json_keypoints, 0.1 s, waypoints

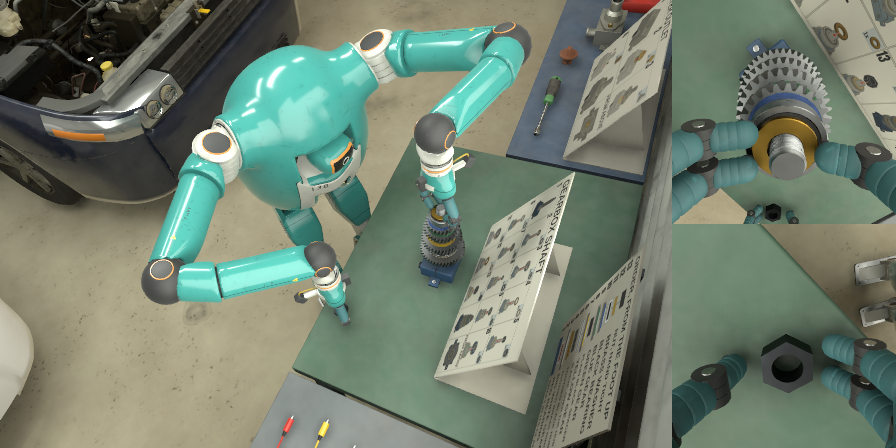R 422 -185 817, 0 0 -100, -98 21 1, 48, tips 0 -33 146, 12 32 147, -12 32 147. L 469 89 1010, 3 1 -100, 99 -17 3, 32, tips 0 26 130, 12 -23 131, -12 -23 131. Base. Camera 984 -316 1907, -57 19 -80, 54 82 -19
{"right": {"points": [422.1, -185.5, 937.4, 454.8, -192.3, 817.2, 388.4, -177.7, 817.5], "thumb": [0.0, -33.0, 145.7], "index": [11.5, 32.2, 146.7], "middle": [-11.5, 31.9, 146.7]}, "left": {"points": [465.4, 88.9, 1129.6, 494.4, 85.1, 1010.3, 443.4, 93.8, 1008.9], "thumb": [0.0, 26.3, 129.7], "index": [11.5, -22.5, 130.7], "middle": [-11.5, -22.6, 130.8]}, "base": [0.0, 0.0, 0.000]}

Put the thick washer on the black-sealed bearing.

{"right": {"points": [422.0, -185.7, 937.5, 454.7, -192.4, 817.3, 388.2, -177.7, 817.7], "thumb": [0.0, -33.3, 145.8], "index": [11.5, 31.4, 146.2], "middle": [-11.5, 31.4, 146.2]}, "left": {"points": [465.9, 89.0, 1128.4, 487.9, 86.4, 1008.9, 450.5, 92.8, 1007.9], "thumb": [0.0, 20.3, 127.4], "index": [11.5, -17.8, 129.1], "middle": [-11.5, -17.9, 129.2]}, "base": [-0.1, -0.5, 0.000]}
